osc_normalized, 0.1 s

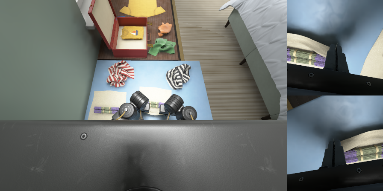R 308 -148 864, 1 0 -100, 12 99 0, 2. L 329 20 866, 2 0 -100, 13 99 0, 2. Base. Head 0 66. Camera 109 0 1618, 41 0 -91, 0 -100 0

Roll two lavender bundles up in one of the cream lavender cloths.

[0.050, -0.005, 0.029, 0.000, 0.000, 0.000, 0.96, 0.049, -0.009, 0.029, 0.000, 0.000, 0.000, 0.96, 0.000, 0.000, 0.000, 0.000, 0.000]
